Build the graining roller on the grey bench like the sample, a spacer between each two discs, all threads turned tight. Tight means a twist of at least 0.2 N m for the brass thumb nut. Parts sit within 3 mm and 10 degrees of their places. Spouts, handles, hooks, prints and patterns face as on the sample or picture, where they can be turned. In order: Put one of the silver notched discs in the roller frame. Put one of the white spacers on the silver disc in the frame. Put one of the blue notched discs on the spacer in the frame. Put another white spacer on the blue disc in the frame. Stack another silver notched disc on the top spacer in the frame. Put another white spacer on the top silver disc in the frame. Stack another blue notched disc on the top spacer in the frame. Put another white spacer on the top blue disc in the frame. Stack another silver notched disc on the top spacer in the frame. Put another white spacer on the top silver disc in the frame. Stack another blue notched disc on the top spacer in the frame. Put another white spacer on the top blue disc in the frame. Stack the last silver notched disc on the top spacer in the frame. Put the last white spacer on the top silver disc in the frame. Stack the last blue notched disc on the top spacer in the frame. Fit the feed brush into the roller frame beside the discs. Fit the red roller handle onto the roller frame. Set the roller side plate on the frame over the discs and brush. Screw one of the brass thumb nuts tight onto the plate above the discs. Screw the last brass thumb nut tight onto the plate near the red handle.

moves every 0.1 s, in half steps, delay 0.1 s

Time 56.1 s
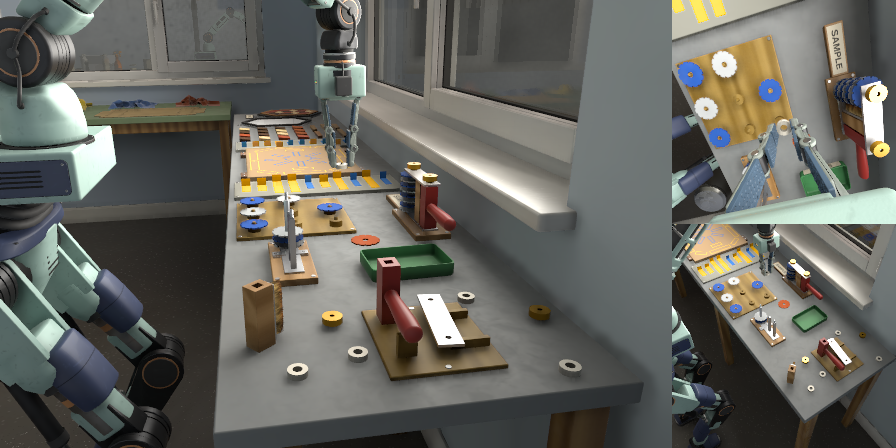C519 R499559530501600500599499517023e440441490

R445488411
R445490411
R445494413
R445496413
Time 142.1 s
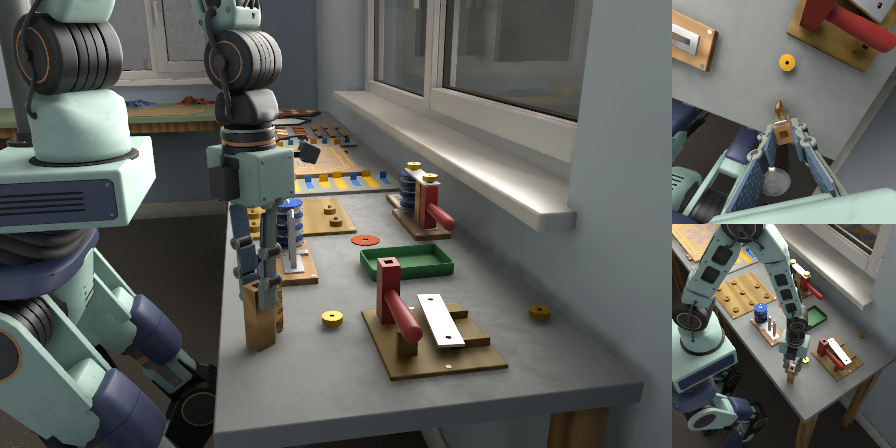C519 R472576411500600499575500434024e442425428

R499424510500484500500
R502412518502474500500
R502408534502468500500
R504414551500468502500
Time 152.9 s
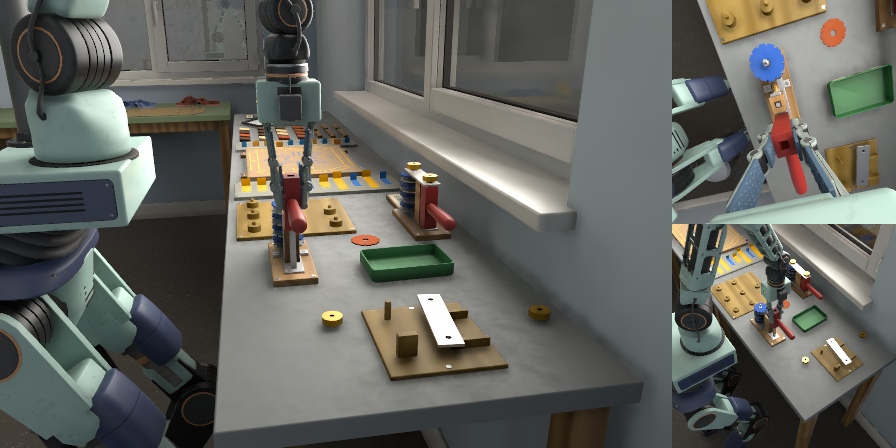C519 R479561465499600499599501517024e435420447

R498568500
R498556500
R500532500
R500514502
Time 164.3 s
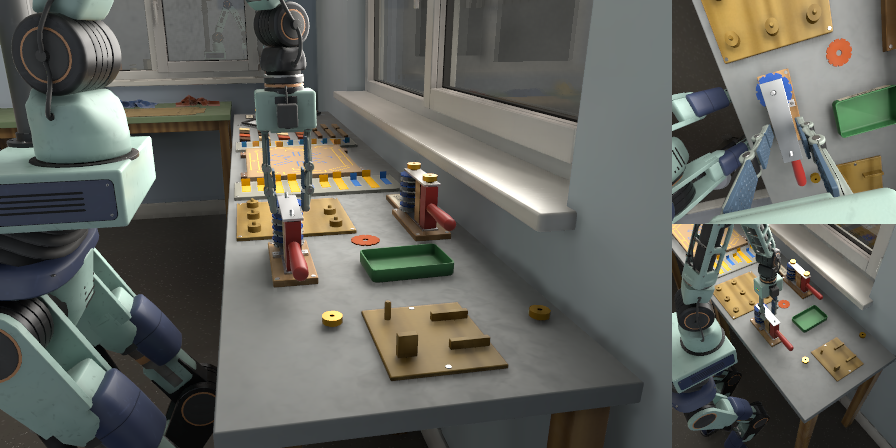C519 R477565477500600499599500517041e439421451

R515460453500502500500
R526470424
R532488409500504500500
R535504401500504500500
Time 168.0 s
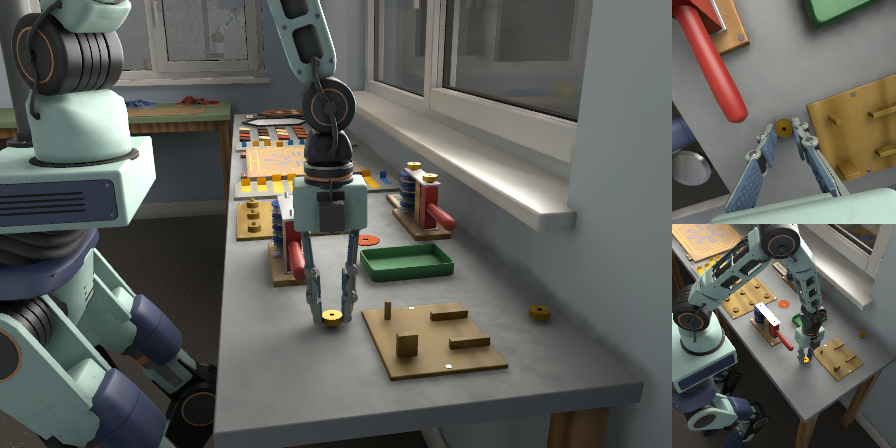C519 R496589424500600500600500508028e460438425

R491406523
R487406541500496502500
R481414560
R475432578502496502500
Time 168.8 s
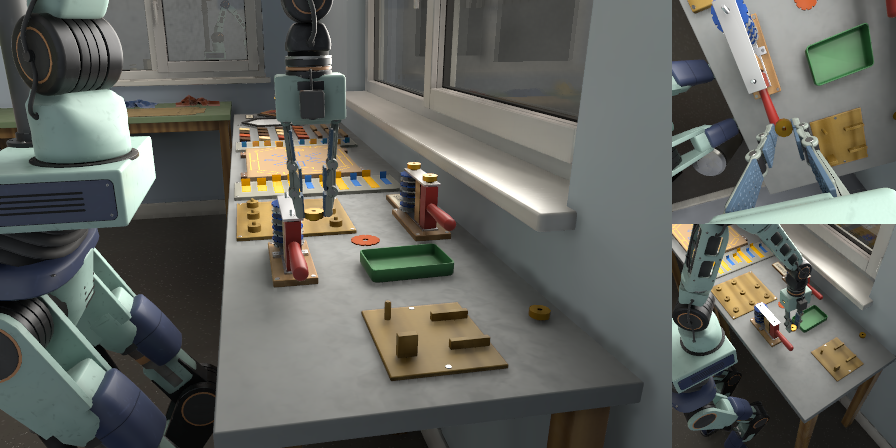C519 R488557448500600499599500512028e433419441

R468492605
R468498605502498502500
R468500607502496500500
R469502601502496500500
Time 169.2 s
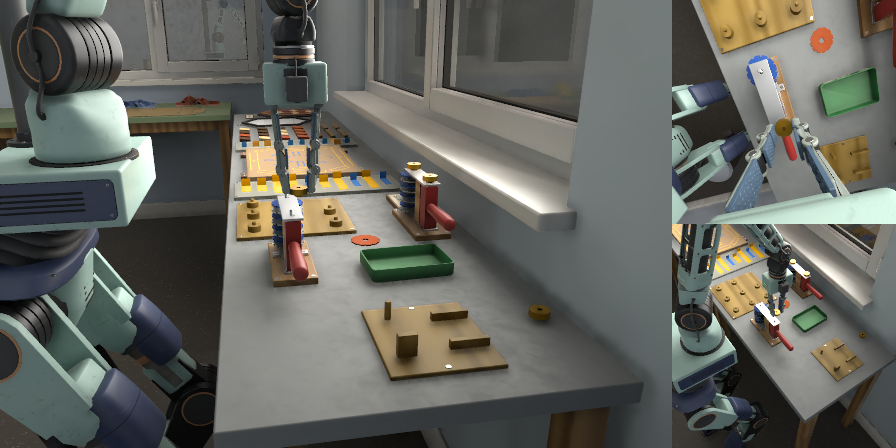C519 R481555470499600499599501514028e429418449

R472506591
R481514566502498500500
R490520539
R496516516
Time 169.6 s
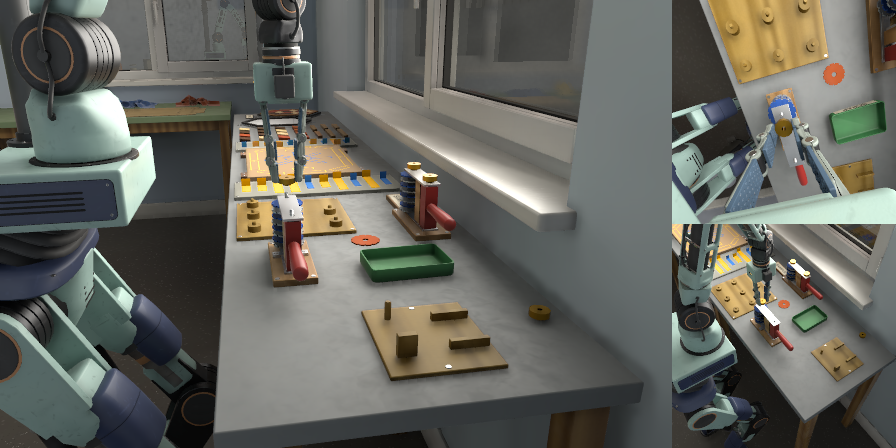C519 R475556488500600499599501516028e432418454

hold
hold
hold
R502500500
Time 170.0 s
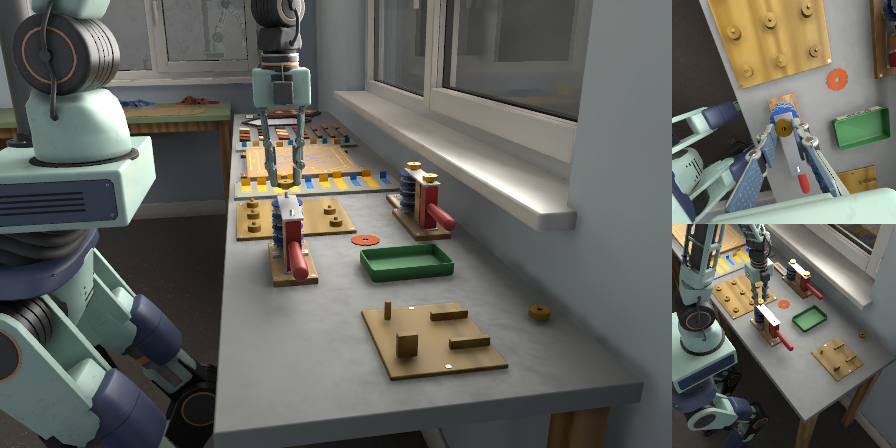C519 R475558491500600500599500516028e435419455

R502504500
R502508500
R500510500
R500510500
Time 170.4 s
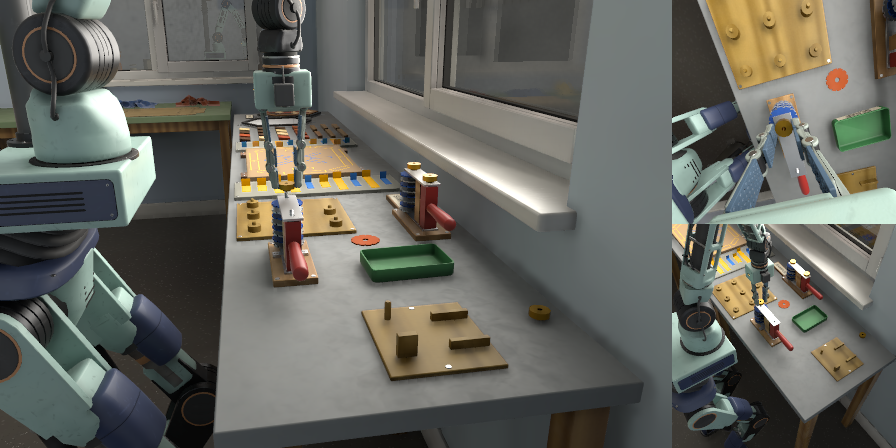C519 R475560491500600500599500516028e436420455

R500510500
R500510500
R500508500
R502504500
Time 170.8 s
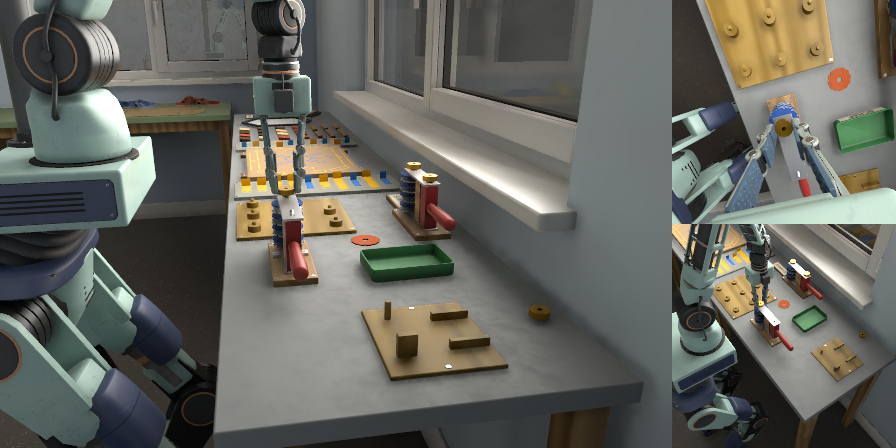C519 R475562491500600500599500516028e438420455

hold
hold
R502504500500544502490
R502504500500590502500
R502504500500610500500
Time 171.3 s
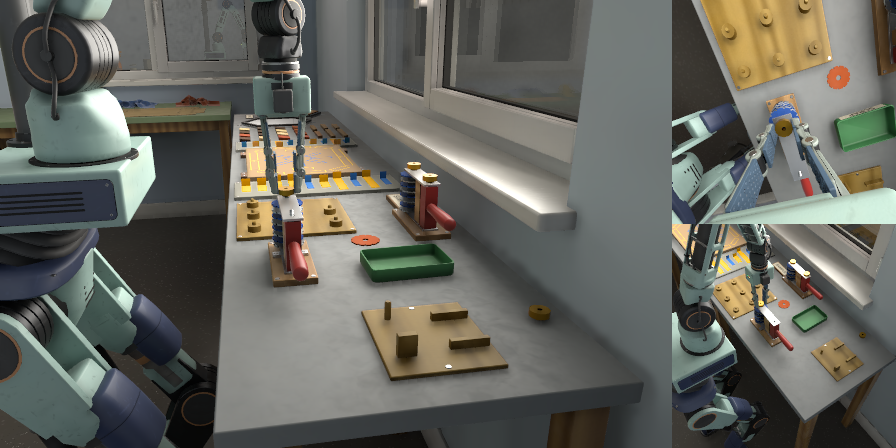C519 R475562491500600500600500505028e438420456

R502504500500610500500
R502504500500610500500
R502504500500612500500
R502504500502612500500
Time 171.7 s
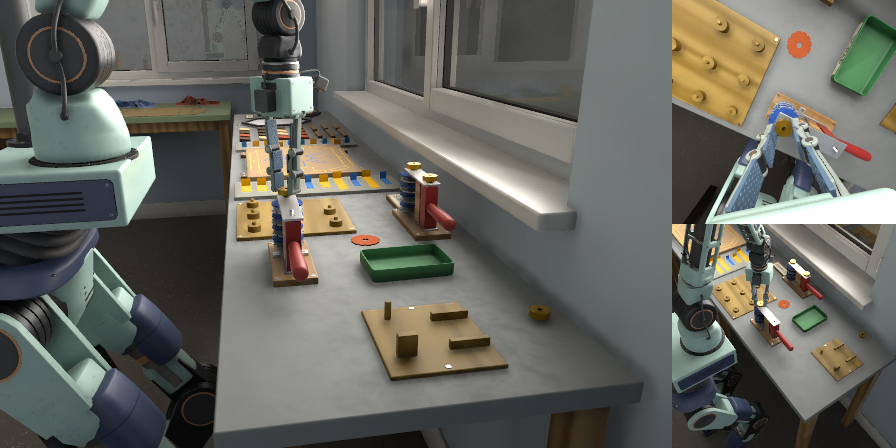C519 R475562491500600499572500431027e435420460

R502502500502612500500
R502502500500614500500
R502502500500610500500
R502502498502610500500
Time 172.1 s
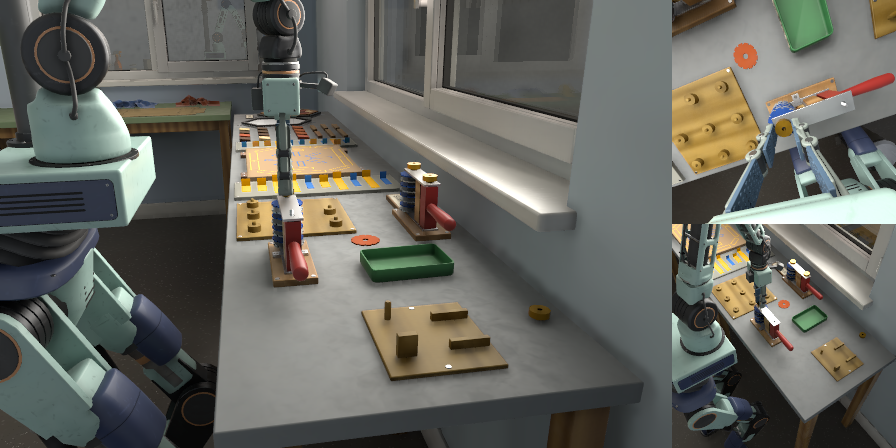C519 R475562491499600499498499400027e434420463

R502502498500612500500
R502502498500612500500
R502502498500610498500
R502500498500612500500
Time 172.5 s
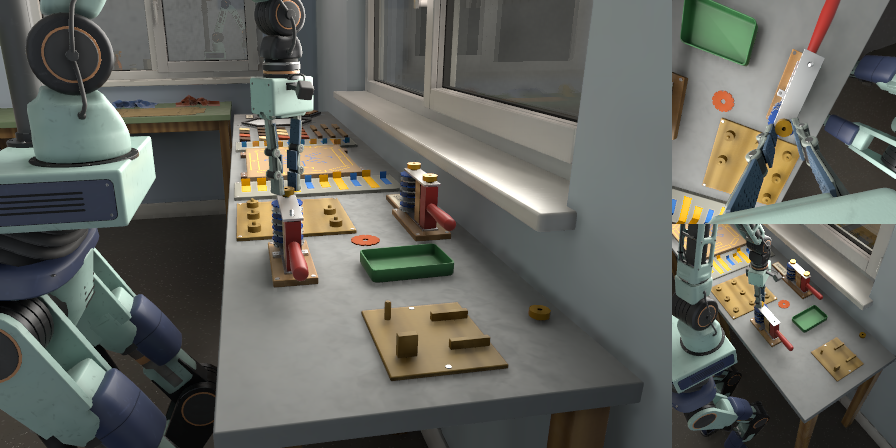C519 R475562491499600500425499433027e432420466

R502500498500612500500
R502500498500610500500
R502500498498610500500
R502500498498612500500
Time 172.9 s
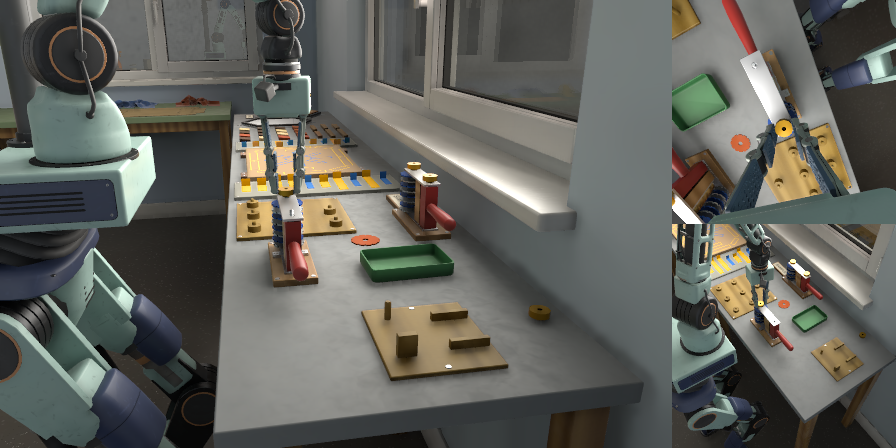C519 R475562491499600500400499499027e430420469

R500500498500604500500
R500500498500564500500
R500500498498522500500
hold
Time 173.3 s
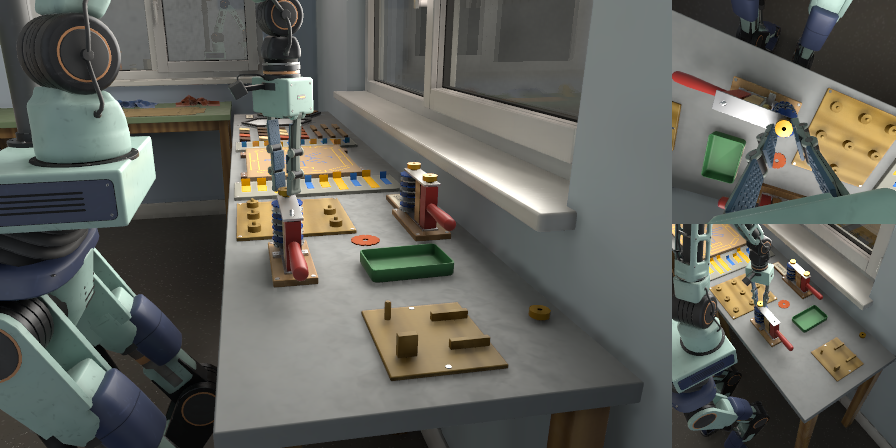C519 R475562491499600500429499571027e429420472

R500500498500500500500
hold
hold
R500500498500500500511
hold
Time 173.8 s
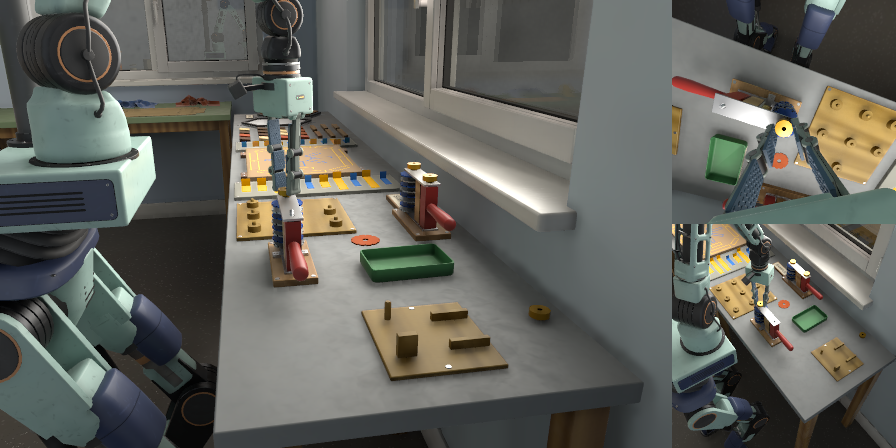C519 R475562491499600500431499572027e429420472

hold
hold
R500500500498492500503
R500500500500456500500
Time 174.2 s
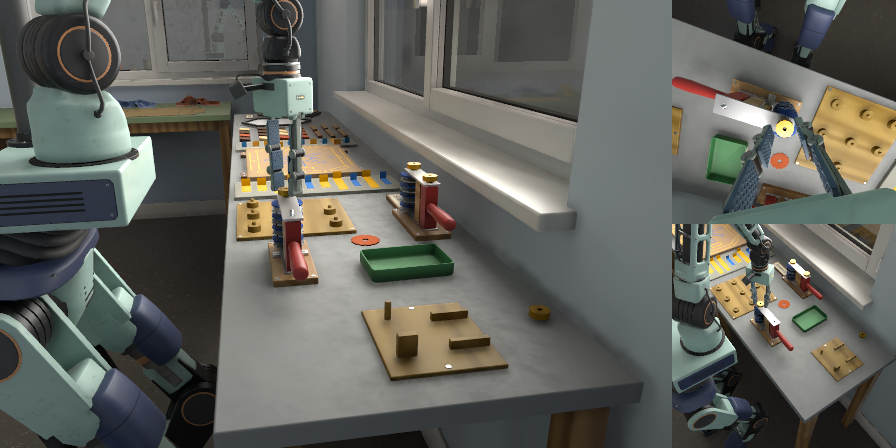C519 R475562491499600500431499572039e429420472

R500500502500416500500
R500500500500400500500
R500500500500398500500
R500500500500396500500
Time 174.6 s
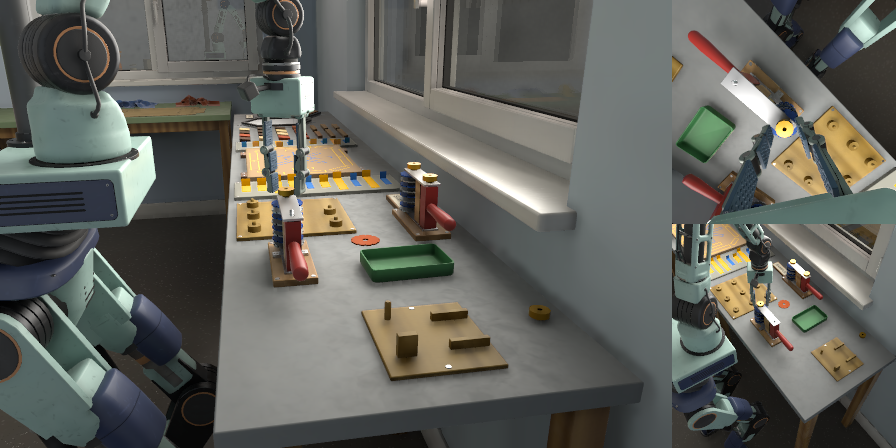C519 R475562491499600500404499528041e430420470

R500500500500396500500
R500500500500396500500
R500500500500394500500
R500498500502396500500
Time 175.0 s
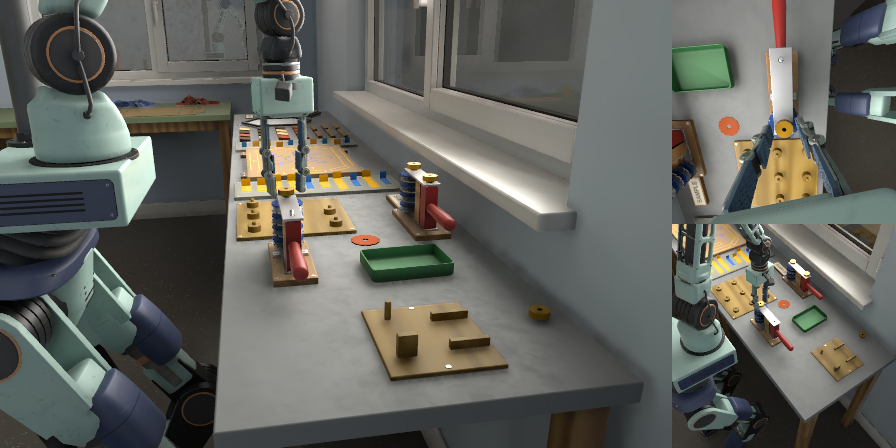C519 R475562491499600499412499452041e431420467

R500500500502396500500
R500500500500394500500
R500500500500396500500e512502483
R502500500500396500500
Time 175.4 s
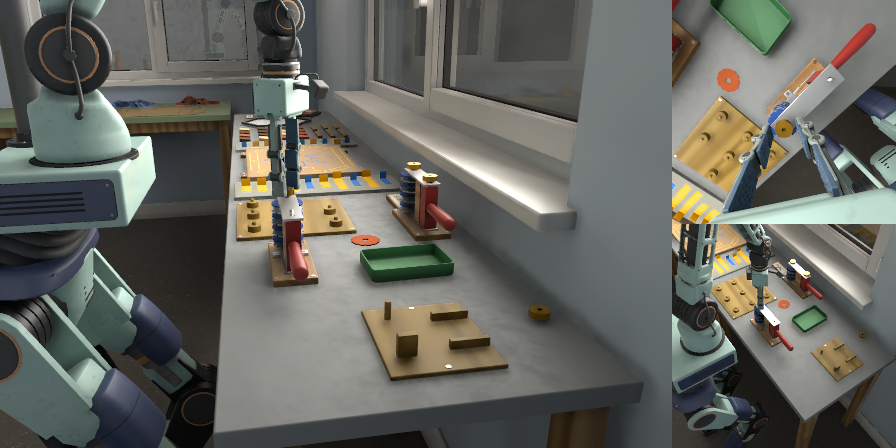C519 R475562491499600500472500404041e433420464

R502500500500396500500
R500500502500394500500
R500500500500396500500
R500500500500398500500
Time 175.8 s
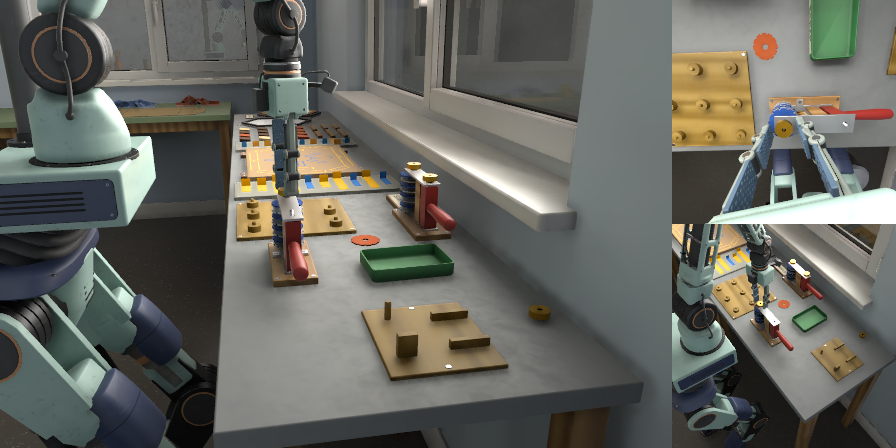C519 R475562491499600500548500412041e435420461

R500500500500394500500
R498500500500396500500
R498500500500394500500
R500500500500396500500
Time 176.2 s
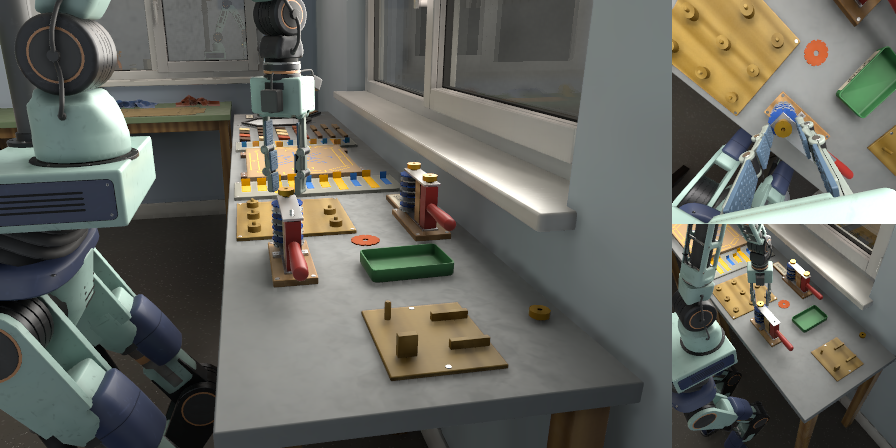C519 R475562491499600500596501472041e437420458

R500500500500396500500
R500500500500394500500
R500500500500396500500
R500500500500396500500e517506472
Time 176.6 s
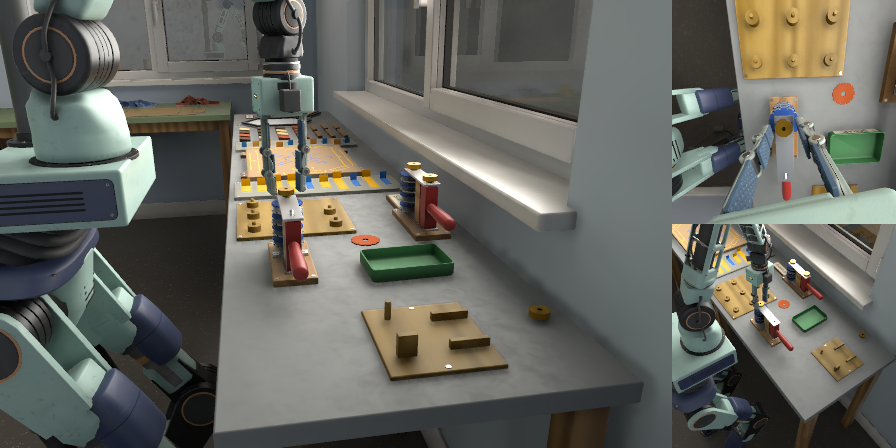C519 R475562491499600500588501548041e439421454

R500500500502396500500
R500500500502398500500
R500500500500406500500
R500500500500440500500
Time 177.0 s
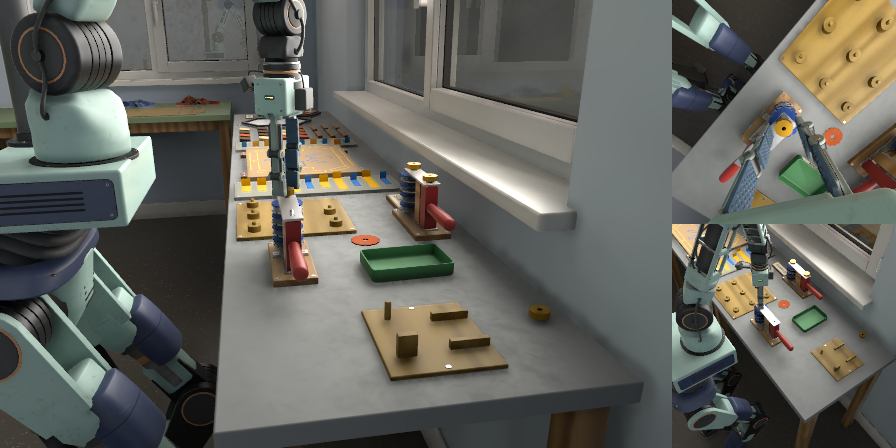C519 R475562491499600500528500596041e443422448

hold
hold
R500500500500500500500
hold
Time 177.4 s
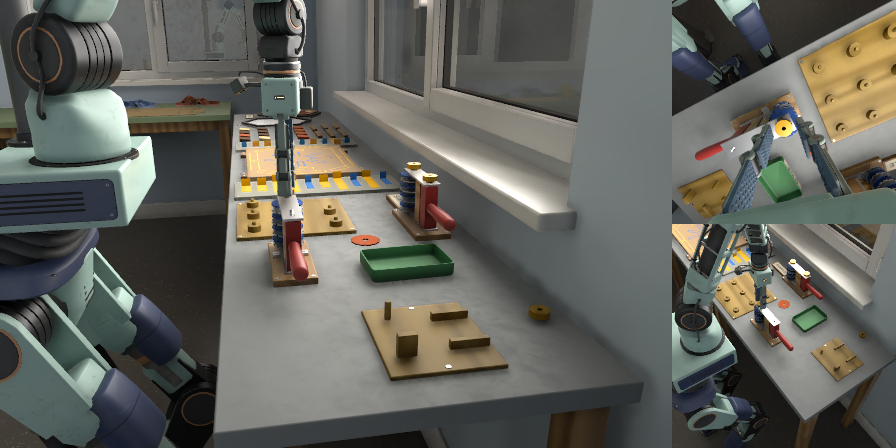C519 R475562491499600500501500600041e444423446

hold
R500502500500504500500
R502502500500504500476
hold
R500502498500502500500
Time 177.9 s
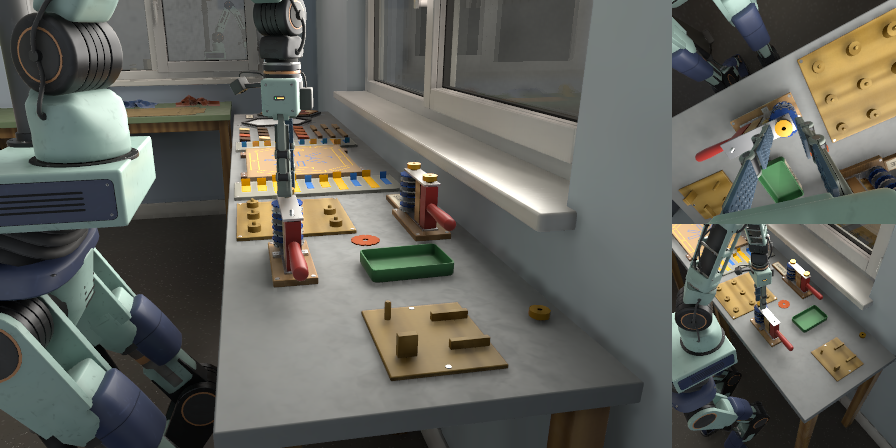C519 R475562491499600500503500600041e444423446

hold
hold
hold
hold
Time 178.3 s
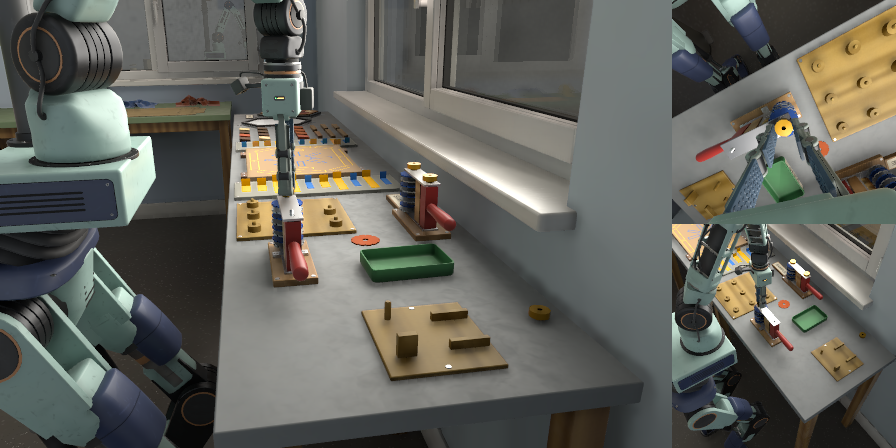C519 R475562491499600500504500600028e444423446

hold
R500502500500506500500
R500502500500544500500
R500502500500584500500
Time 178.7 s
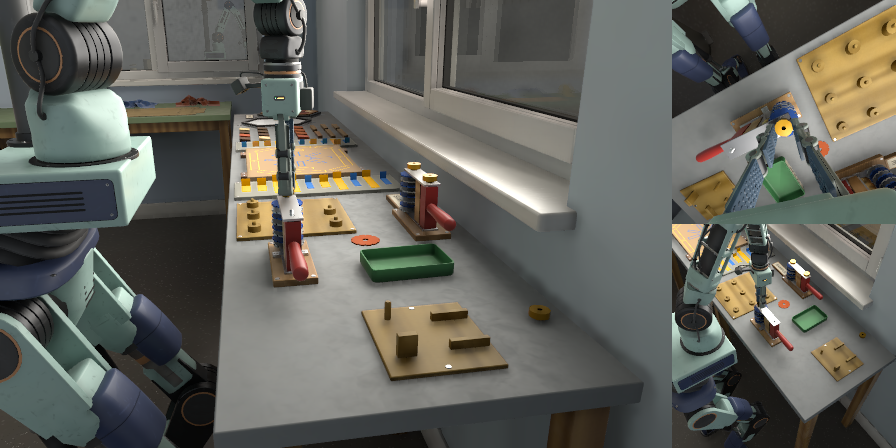C519 R475562491499600500504500600027e444423446

R500502500498602500500
R500502500498604500500
R500502502500606500500
R500502502500606500500
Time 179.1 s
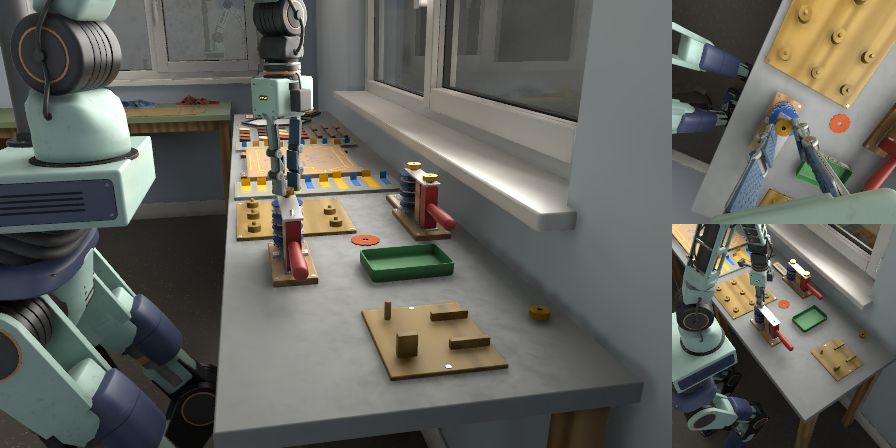C519 R475562491499600500560500580027e441421452

R500502502500604500500
R502502502500606500500
R502502504500606502500
R502502504500604502500
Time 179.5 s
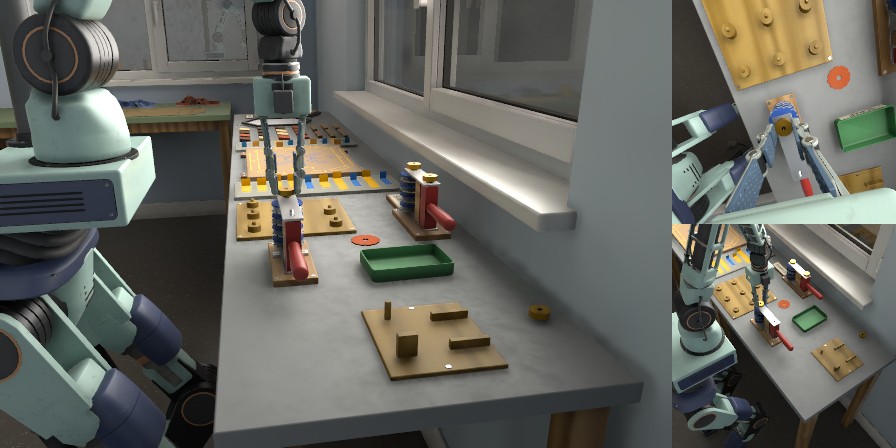C519 R475562491500600500600500504027e438420456

R504502504500606502500
R504502502500604500500
R504502502500606500500
R504502502500606500500
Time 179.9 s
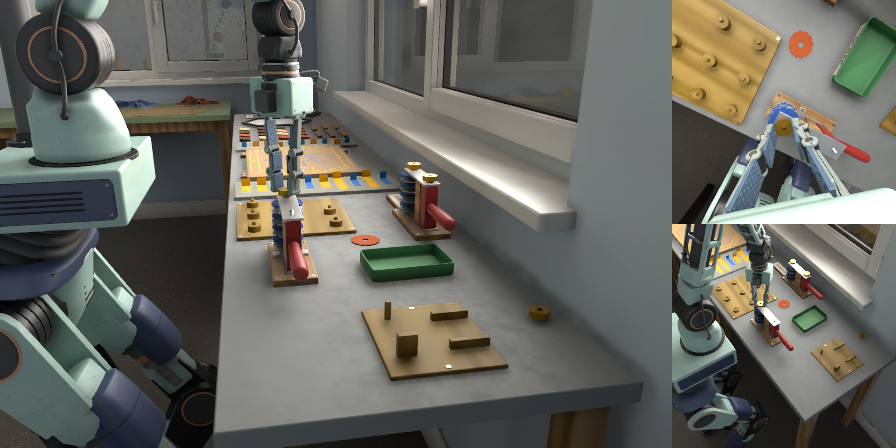C519 R474562491499600499574500433027e436420460

R504502502500606500500
R506502503500606500500
R506502501500606500500
R506502501500606500500
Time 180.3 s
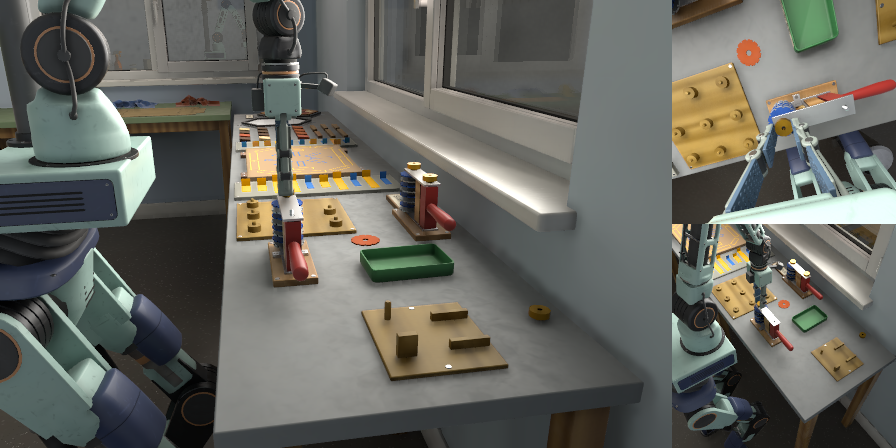C519 R474562491499600499505500400027e434420463

R506502501500606500500
R504502500500606500500
R504502498500604500500
R504502498500606500500
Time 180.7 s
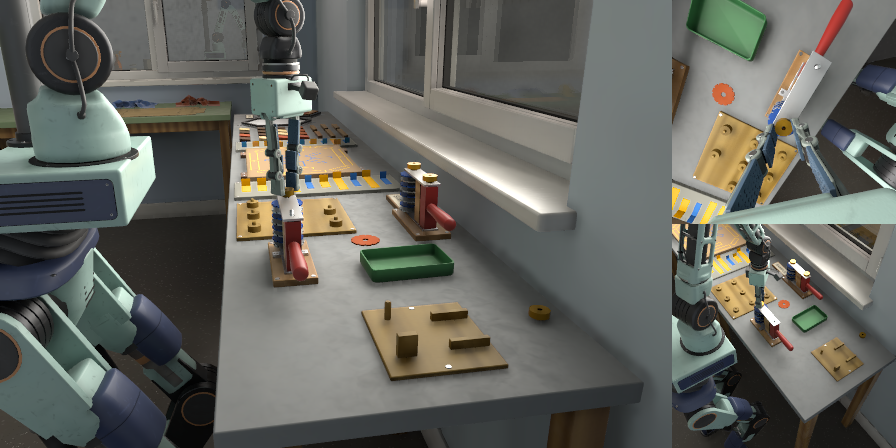C519 R474562492499600500433499426027e432420466

R504502498498606500500
R502502498498606500500
R502502498500606500500
R502502498500604500500
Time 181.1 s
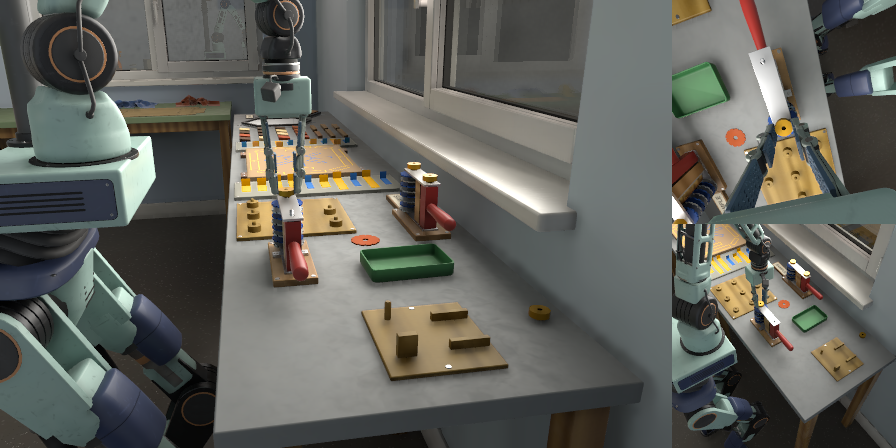C519 R475562492499600500401499486027e431420469

R500502498498604500500
R500502498500598500500
R500502498500562500500
hold
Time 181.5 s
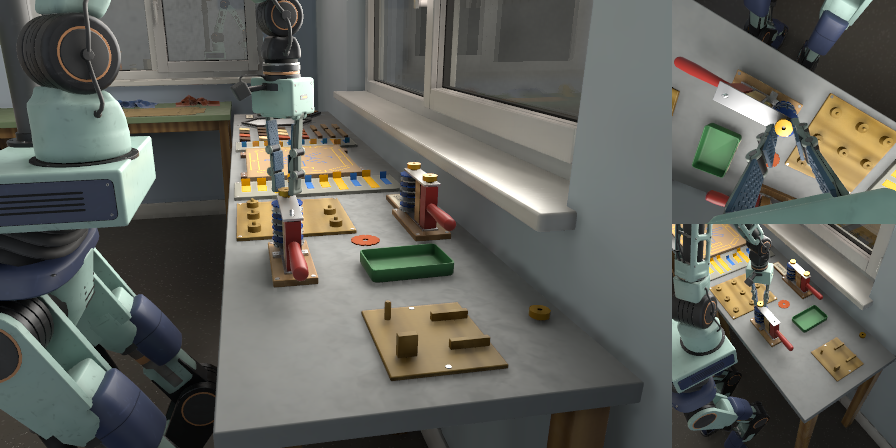C519 R475562492500600500420500559027e429420472

hold
R500502500500500502500
hold
hold
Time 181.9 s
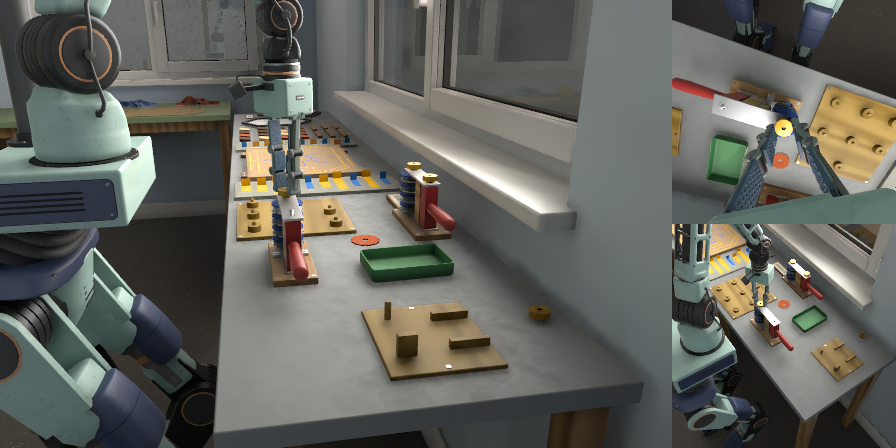C519 R475562492499600500432500573027e429420473

R500502500500498500511
hold
hold
hold
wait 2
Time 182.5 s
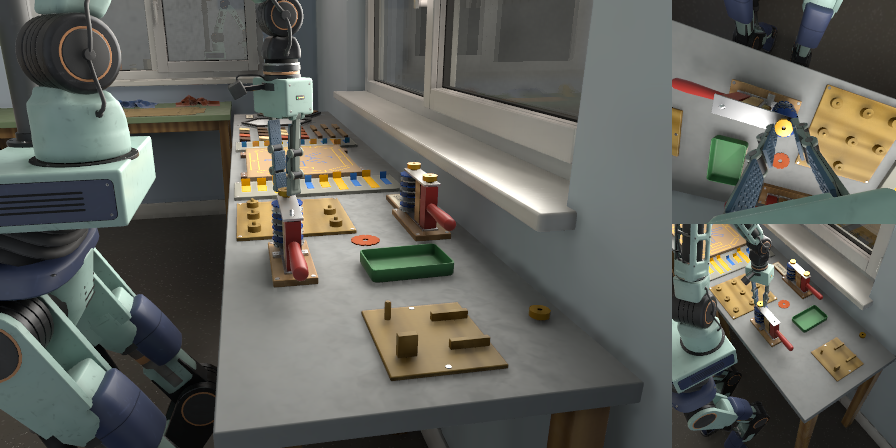C519 R475562492499600500432500573028e429420473

R500500500
hold
R500500500500494500503
R500500500500456500500
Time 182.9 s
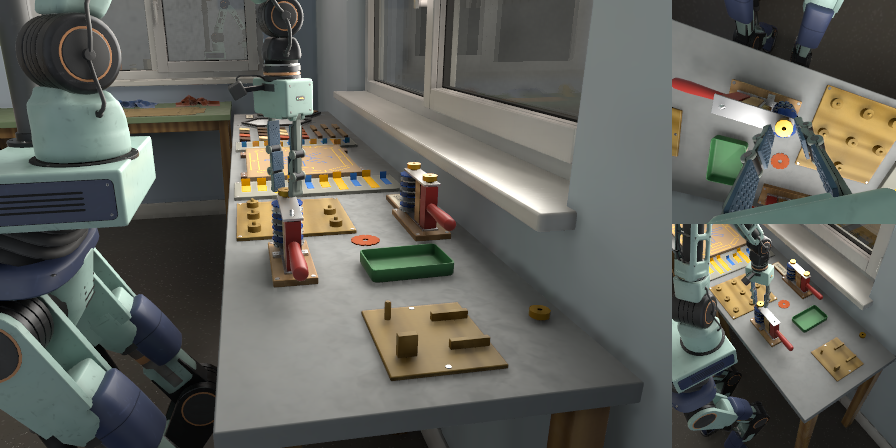C519 R475562491499600500432500573039e429420473

R500500500500416500500
R500500500500398500500
R500500500500398500500
R500500500500396500500
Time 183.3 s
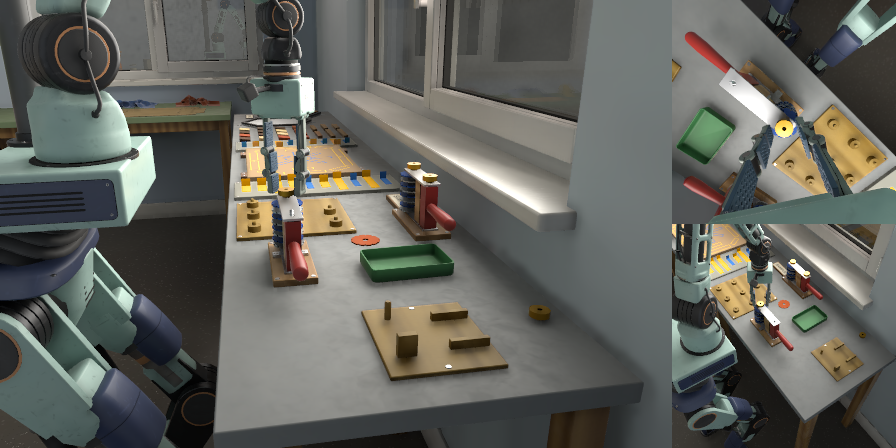C519 R475562491499600500405499530042e430420471

R500500500500394500500
R500500500500394500500
R500500500500396500500
R500500500500394500500
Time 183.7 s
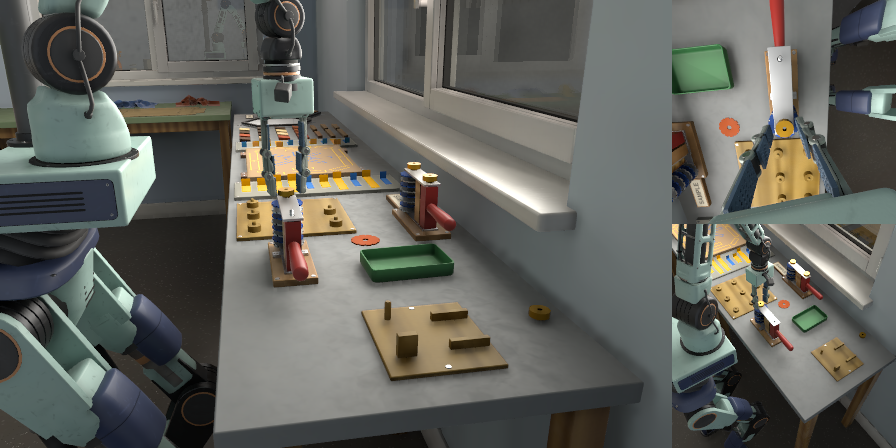C519 R475562491499600500411499455042e432420468

R500498500500396500500
R500498500500396502500
R500500498500394502500
R502502500502396500500e512502479
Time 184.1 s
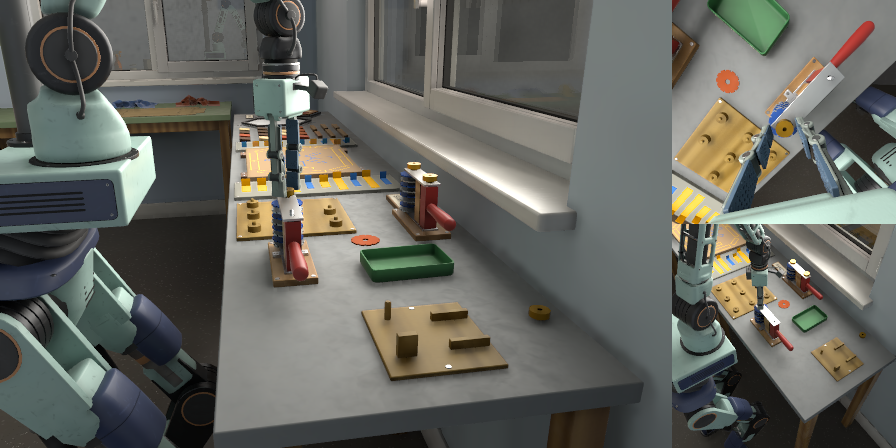C519 R475562491499600499470499405042e433420465

R500500500502396500500
R500500498500394500500
R500500500500394500500
R500500500500398500500
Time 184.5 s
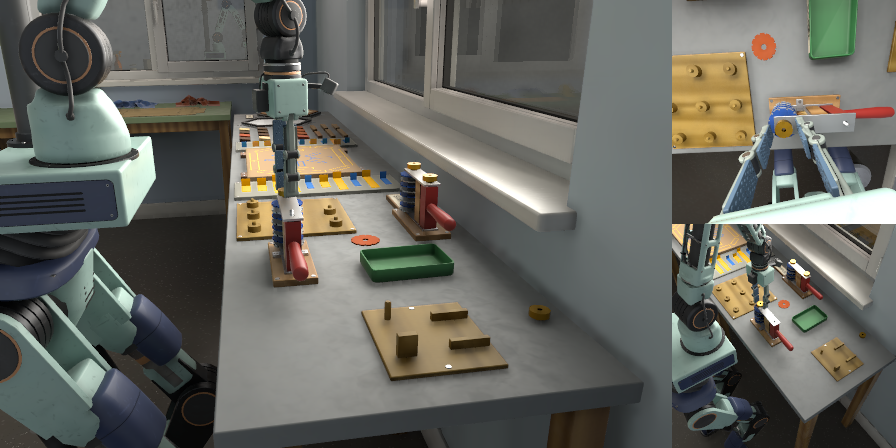C519 R475562491499600500546500411042e435420461

R500500500500396500500
R500500500500396500500
R500500500500396500500
R500500500500394500500
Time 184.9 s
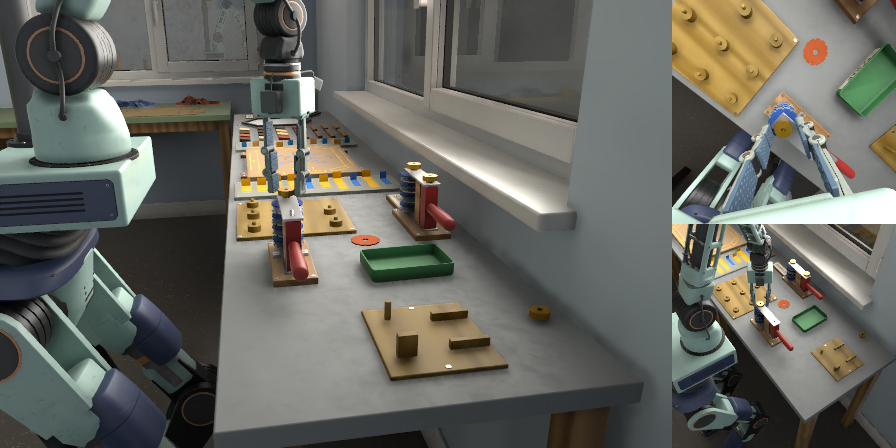C519 R475562491499600500595501469042e437420458

R500500500500396500500
R500500500500396500500
R500500500502398500500
R500500500502396500500
